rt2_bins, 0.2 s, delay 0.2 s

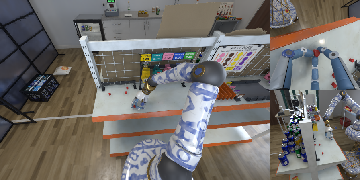R 468 92 20, -11 48 -87, 73 64 26, 10, tips 0 -13 133, 14 8 151, -9 5 131. Base. Camera 20 142 682, 68 -8 -73, -11 -99 0

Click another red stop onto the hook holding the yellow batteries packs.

0 140 115 155 124 78 138 255 128 128 128 127 127 129 128 128 128 128 128 128
